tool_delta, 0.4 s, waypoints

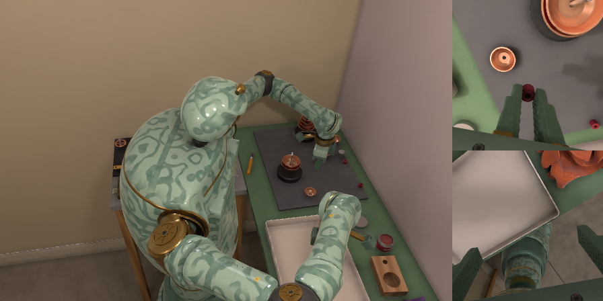R 254 905 532, 0 100 0, -19 0 -98, 110. L 343 1038 1000, 1 100 0, 35 0 94, 14. Base. Camera 1168, 0 69 72, 100 0 0

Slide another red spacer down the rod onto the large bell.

R500500500500500500500 L593526462500501500496 B500500500
